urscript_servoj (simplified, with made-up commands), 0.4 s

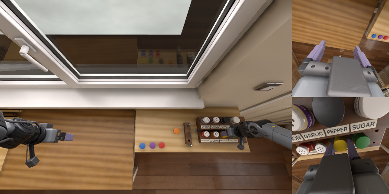R joints 55 66 -119 74 -28 1 102, 300 -551 79, 0 0 -100, 0 -100 0, 42. L joints 19 95 -34 141 -77 -9 138, 254 388 386, 0 0 -100, 0 -100 0, 94. Torso joints 700. Base. Head 0 69. Camera 216 0 987, 36 0 -93, 0 -100 0
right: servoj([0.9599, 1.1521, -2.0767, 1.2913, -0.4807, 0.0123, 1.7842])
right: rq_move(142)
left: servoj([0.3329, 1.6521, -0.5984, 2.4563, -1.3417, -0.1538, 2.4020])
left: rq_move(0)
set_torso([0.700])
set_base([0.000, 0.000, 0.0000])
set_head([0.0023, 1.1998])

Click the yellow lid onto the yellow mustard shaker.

right: servoj([0.9582, 1.1511, -2.0760, 1.2906, -0.4792, 0.0120, 1.7844])
right: rq_move(114)
set_base([0.000, 0.000, -0.0001])
